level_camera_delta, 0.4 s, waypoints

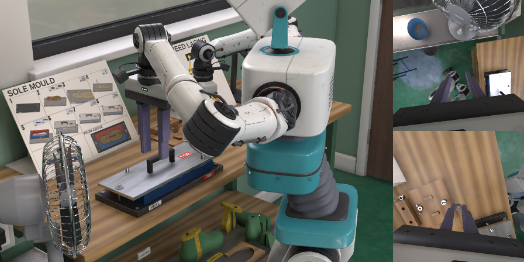R 14 811 2024, -1 100 0, 37 0 -93, 21. L -102 598 1353, 0 100 0, -76 0 65, 45. Base. Camera 887, 0 38 93, 100 1 0

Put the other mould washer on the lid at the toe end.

R489477410499461499479 L500501500 B500500500
